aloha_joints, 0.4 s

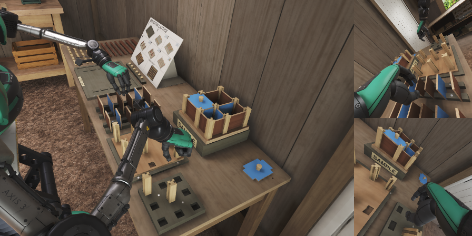R joints 40 53 -55 116 31 -72 56, 479 -184 137, 0 0 -100, 100 0 0, 19, tips 15 23 124, 15 71 125, 6 43 74, -10 40 66, -21 39 59. L joints 33 75 -53 101 131 -37 -74, 447 244 139, 16 -31 -94, -46 82 -35, 18, tips 15 -30 124, 24 -63 125, 6 -64 125, -10 -40 66, -21 -39 60. Torso joints 361. Base. Camera 190 -638 703, 42 67 -61, 87 -48 6
[0.571, 1.308, -0.917, 1.763, 2.283, -0.647, -1.289, 0.19, 0.015, -0.030, 0.124, 0.024, -0.063, 0.125, 0.006, -0.064, 0.125, -0.010, -0.040, 0.066, -0.021, -0.039, 0.060, 0.703, 0.930, -0.954, 2.019, 0.535, -1.255, 0.979, 0.20, 0.015, 0.023, 0.124, 0.015, 0.071, 0.125, 0.006, 0.043, 0.074, -0.010, 0.040, 0.066, -0.021, 0.039, 0.059, 0.361, 0.000, 0.000, 0.000]

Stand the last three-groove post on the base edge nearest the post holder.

[0.570, 1.303, -0.919, 1.756, 2.282, -0.648, -1.292, 0.19, 0.015, -0.030, 0.124, 0.024, -0.064, 0.126, 0.006, -0.064, 0.126, -0.010, -0.040, 0.066, -0.022, -0.039, 0.060, 0.556, 1.231, -0.890, 2.169, 0.604, -1.074, 1.002, 0.20, 0.015, 0.023, 0.124, 0.015, 0.071, 0.125, 0.006, 0.043, 0.074, -0.010, 0.041, 0.066, -0.021, 0.039, 0.059, 0.363, 0.000, 0.000, 0.000]
